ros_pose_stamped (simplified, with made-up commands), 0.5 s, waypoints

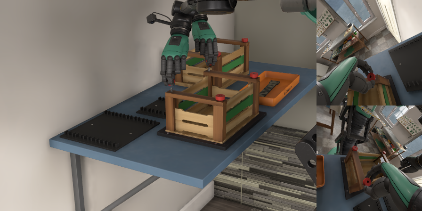R 520 -132 176, -1 0 -100, -72 69 1, 18, tips 15 30 124, 24 65 125, 6 63 124, -10 43 56, -22 42 51. L 522 118 178, 0 0 -100, 24 -97 0, 19, tips 15 -30 124, 24 -65 126, 6 -63 125, -10 -43 56, -22 -42 50. Base. Camera -284 1435 667, 51 -79 -35, -84 -54 -3
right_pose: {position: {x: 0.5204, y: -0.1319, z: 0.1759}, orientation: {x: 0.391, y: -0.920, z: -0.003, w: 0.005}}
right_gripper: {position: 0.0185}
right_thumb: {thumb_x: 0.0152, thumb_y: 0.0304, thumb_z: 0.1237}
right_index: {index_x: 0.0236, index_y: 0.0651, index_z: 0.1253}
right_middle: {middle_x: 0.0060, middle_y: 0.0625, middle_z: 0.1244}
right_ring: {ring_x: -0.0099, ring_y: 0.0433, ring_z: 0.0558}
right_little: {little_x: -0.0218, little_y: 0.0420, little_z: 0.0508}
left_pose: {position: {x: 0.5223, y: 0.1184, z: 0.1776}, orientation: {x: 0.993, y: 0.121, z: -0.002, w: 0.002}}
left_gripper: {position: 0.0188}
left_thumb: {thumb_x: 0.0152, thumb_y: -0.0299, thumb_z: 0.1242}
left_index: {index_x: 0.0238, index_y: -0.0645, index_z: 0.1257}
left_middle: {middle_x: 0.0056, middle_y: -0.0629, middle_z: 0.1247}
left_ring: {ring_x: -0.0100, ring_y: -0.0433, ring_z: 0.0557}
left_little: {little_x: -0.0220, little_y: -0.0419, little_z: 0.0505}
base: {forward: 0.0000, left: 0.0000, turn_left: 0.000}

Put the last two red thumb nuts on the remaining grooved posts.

right_pose: {position: {x: 0.5209, y: -0.1284, z: 0.1640}, orientation: {x: 0.388, y: -0.922, z: -0.003, w: 0.005}}
right_gripper: {position: 0.0035}
right_thumb: {thumb_x: 0.0152, thumb_y: 0.0424, thumb_z: 0.1207}
right_index: {index_x: 0.0225, index_y: 0.0573, index_z: 0.1233}
right_middle: {middle_x: 0.0058, middle_y: 0.0577, middle_z: 0.1225}
right_ring: {ring_x: -0.0102, ring_y: 0.0427, ring_z: 0.0560}
right_little: {little_x: -0.0213, little_y: 0.0416, little_z: 0.0511}
left_pose: {position: {x: 0.5185, y: 0.1193, z: 0.1670}, orientation: {x: 0.993, y: 0.121, z: -0.002, w: 0.002}}
left_gripper: {position: 0.0043}
left_thumb: {thumb_x: 0.0168, thumb_y: -0.0437, thumb_z: 0.1205}
left_index: {index_x: 0.0225, index_y: -0.0564, index_z: 0.1234}
left_middle: {middle_x: 0.0063, middle_y: -0.0580, middle_z: 0.1227}
left_ring: {ring_x: -0.0104, ring_y: -0.0427, ring_z: 0.0558}
left_little: {little_x: -0.0217, little_y: -0.0419, little_z: 0.0504}
